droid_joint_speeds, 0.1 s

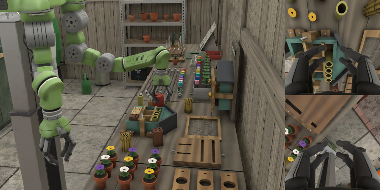R joints 61 -13 88 37 122 147 -165, 293 -573 208, 1 1 -100, -71 -70 -1, 20, tips 19 -18 147, 18 18 147, -18 18 146, -18 -18 147. L joints 0 -3 61 48 131 133 -49, 538 193 122, 0 -1 -100, 100 0 0, 38, tips 18 27 147, 18 -27 147, -18 -27 146, -18 27 146. Torso joints 817. Base. Camera 753 -1432 771, -18 92 -35, 98 18 -3

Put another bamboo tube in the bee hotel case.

[0.00, 0.00, 0.00, 0.00, 0.00, 0.00, 0.00, 0.84, 0.000, 0.000, 0.000, 0.000, 0.000, 0.000, 0.000, 0.000, 0.000, 0.000, 0.000, 0.000, 0.46, 0.28, -0.15, -0.21, 0.10, -0.14, -0.36, 0.70, 0.000, 0.000, 0.000, 0.000, 0.000, 0.000, 0.000, 0.000, 0.000, 0.000, 0.000, 0.000, 0.000, 0.000, 0.000, 0.00]
